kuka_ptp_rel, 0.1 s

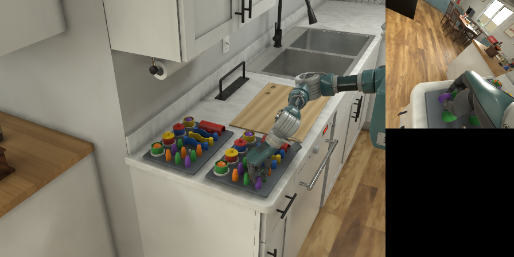R joints 76 -3 -91 97 46 -68 55, 415 282 53, 1 1 -100, 64 77 1, 6, tips 15 32 124, 17 60 126, 7 46 63, -10 43 56, -22 42 51. Torso joints 737. Base. Camera -31 1332 955, 48 -71 -52, -84 -53 -5

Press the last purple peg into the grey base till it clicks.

PTP_REL {A1 0.08, A2 -0.13, A3 0.09, A4 0.09, A5 0.03, A6 -0.21, A7 0.11}
GRIP(0.0)
SET_thumb({thumb_x -0.4, thumb_y -7.3, thumb_z 2.1})
SET_index({index_x -0.9, index_y 7.8, index_z 2.3})
